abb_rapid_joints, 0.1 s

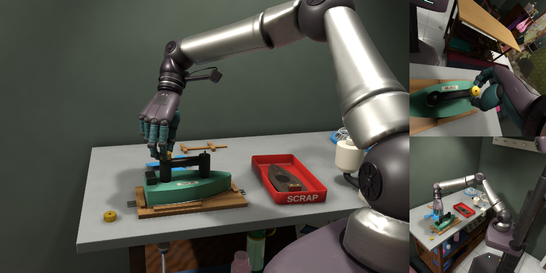R joints 26 56 52 69 -7 84 -111, 552 94 130, 1 1 -100, -61 79 0, 30, tips 15 24 124, 24 69 125, 6 70 125, -10 40 66, -21 39 60. Torso joints 622. Base. Camera -133 435 426, 79 -52 -32, -54 -84 1
MoveAbsJ [26.0,56.0,52.4,68.9,-6.6,84.5,-110.8], vmax, fine, tool0;
g_MoveTo 30.4;
Set_thumb [14.6,23.9,124.2];
Set_index [23.8,69.1,125.0];
Set_middle [6.1,69.6,125.5];
Set_ring [-9.7,40.1,66.1];
Set_little [-21.1,39.0,59.7];
Set_torso [621.6];
Set_base [0.0,0.0,0.0];

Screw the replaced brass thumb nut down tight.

MoveAbsJ [15.8,61.8,52.9,57.2,-19.6,105.4,-134.1], vmax, fine, tool0;
g_MoveTo 28.3;
Set_thumb [14.7,26.5,124.2];
Set_index [23.8,67.1,125.0];
Set_middle [6.1,67.0,125.5];
Set_ring [-9.8,40.6,65.4];
Set_little [-21.3,39.4,59.3];
Set_base [0.1,0.2,0.0];
